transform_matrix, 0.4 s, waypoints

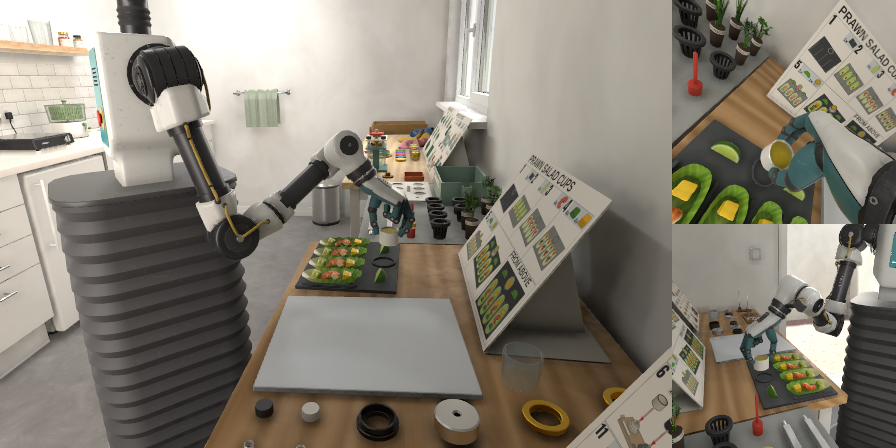R 443 -328 90, 1 0 -100, 75 -66 0, 41, tips 15 18 124, 24 73 125, 6 74 125, -11 43 55, -22 42 51. Base. Camera -183 -1079 434, 51 80 -32, 84 -54 -2
matrix: 0.657 0.754 0.006 0.443 0.754 -0.657 0.003 -0.328 0.006 0.002 -1.000 0.090; gripper: 0.041; thumb: 0.015 0.018 0.124; index: 0.024 0.073 0.125; middle: 0.006 0.074 0.125; ring: -0.011 0.043 0.055; little: -0.022 0.042 0.051
base: 0.000 0.000 0.000

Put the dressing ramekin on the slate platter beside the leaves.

matrix: 0.671 0.742 -0.001 0.424 0.742 -0.671 0.005 -0.330 0.003 -0.004 -1.000 0.062; gripper: 0.026; thumb: 0.016 0.029 0.122; index: 0.023 0.068 0.124; middle: 0.006 0.068 0.124; ring: -0.011 0.044 0.055; little: -0.022 0.041 0.051
